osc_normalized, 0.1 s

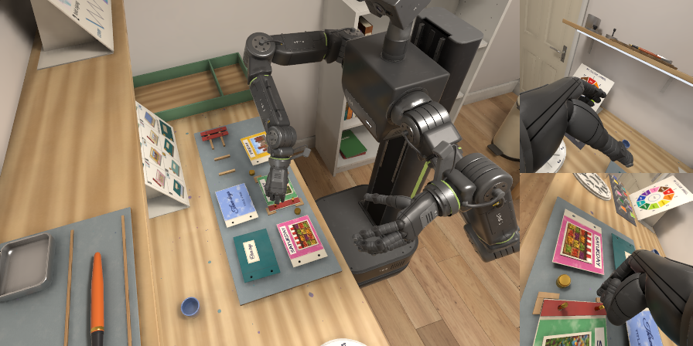R 442 125 64, 0 1 -100, 50 87 0, 0, tips 17 37 67, 15 40 104, 5 37 63, -8 34 55, -19 32 51. L 397 450 412, 72 -56 -42, -64 -76 -8, 81, tips 13 10 103, 18 -89 104, 3 -90 105, -11 -90 102, -24 -88 86. Base. Camera 643 723 946, -15 -63 -76, -95 31 -7

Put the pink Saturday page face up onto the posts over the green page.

[-0.003, 0.006, -0.002, -0.008, -0.006, 0.000, 1.00, 0.000, 0.000, 0.000, 0.000, 0.000, 0.000, 0.000, 0.000, 0.000, 0.000, 0.000, 0.000, 0.000, 0.000, 0.000, -0.002, 0.014, -0.005, 0.000, 0.000, 0.000, -1.00, 0.000, 0.000, 0.000, 0.000, 0.000, 0.000, 0.000, 0.000, 0.000, 0.000, 0.000, 0.000, 0.000, 0.000, 0.000, -0.001, 0.070, 0.057]
